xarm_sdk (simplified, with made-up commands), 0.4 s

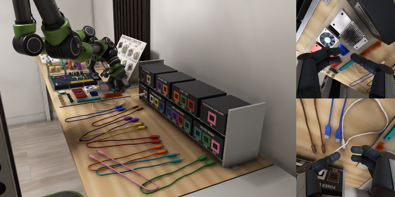R 455 99 850, 5 2 -100, -47 88 0, 23, tips 0 -21 129, 12 20 130, -12 19 131. L 417 321 883, -4 -3 -100, 63 -77 0, 21, tips 0 20 130, 12 -18 131, -12 -18 131. Base. Camera 47 -1114 1305, 40 85 -36, 91 -43 0
right.set_servo_cartesian([455.0, 99.0, 850.1, -179.9, 3.1, -151.7])
right.set_gripper_position(154)
right.move_thumb(0.0, -20.5, 129.1)
right.move_index(11.5, 19.5, 130.2)
right.move_middle(-11.5, 19.2, 130.5)
left.set_servo_cartesian([416.6, 321.0, 882.5, -180.0, 3.1, 39.4])
left.set_gripper_position(142)
left.move_thumb(0.0, 19.6, 129.7)
left.move_index(11.5, -18.5, 130.7)
left.move_middle(-11.5, -18.5, 130.7)
base.move(0.0, 0.0, 0.0)

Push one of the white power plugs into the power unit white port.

right.set_servo_cartesian([466.8, 84.8, 817.3, -180.3, 2.7, -152.7])
right.set_gripper_position(145)
right.move_thumb(0.0, -19.9, 129.4)
right.move_index(11.5, 18.5, 130.2)
right.move_middle(-11.5, 18.6, 130.6)
left.set_servo_cartesian([416.7, 321.0, 882.4, -179.9, 3.1, 39.4])
left.set_gripper_position(144)
left.move_thumb(0.0, 19.9, 130.0)
left.move_index(11.5, -18.1, 130.9)
left.move_middle(-11.5, -18.1, 130.9)
